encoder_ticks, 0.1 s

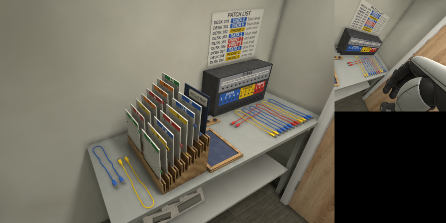R joints -22 -20 97 -81 109 34, 460 -17 537, 8 -17 -98, 60 -78 18, 18, tips 22 45 177, 33 85 179, 9 84 178, -14 57 94, -30 56 85. Torso joints 503. Base. Camera 290 513 705, 77 -36 -53, -44 -90 -1
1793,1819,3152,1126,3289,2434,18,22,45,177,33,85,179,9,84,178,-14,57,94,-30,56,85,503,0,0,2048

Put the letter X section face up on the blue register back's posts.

1668,1882,3132,998,3478,2497,5,23,55,174,32,77,177,9,78,176,-14,58,90,-30,56,82,503,0,0,2048
